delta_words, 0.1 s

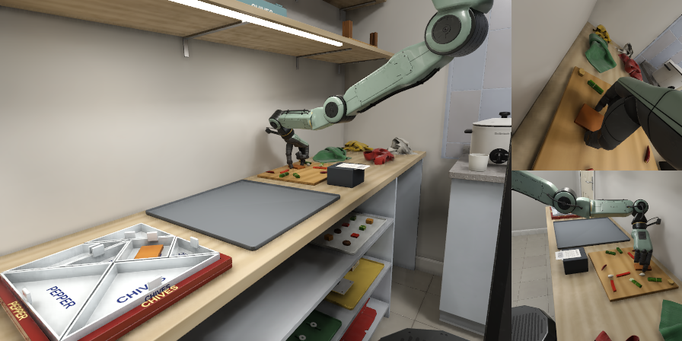R 192 300 1496, 1 100 0, 82 -1 57, 33, tips 19 20 149, 20 91 150, 8 52 90, -13 48 80. Base. Camera 333, -1 21 98, 100 4 0

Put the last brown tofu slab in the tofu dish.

R down 2 tipaway 0 close 6t500504500i500495500m500500500r500500500 B500500500
